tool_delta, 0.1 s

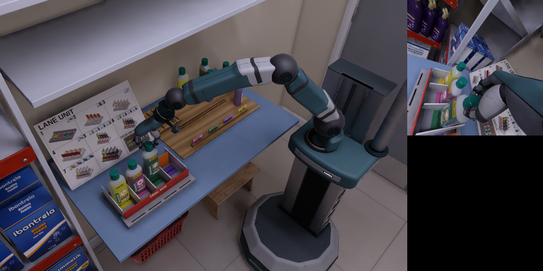R -199 939 840, -1 100 -1, -99 -1 -10, 25, tips 15 25 125, 21 65 125, 4 64 125. Base. Camera 2022, 1 72 69, 100 -1 0

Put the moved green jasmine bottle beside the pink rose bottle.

R499502523501499500485t502517496i499489497m500495498 B500500500
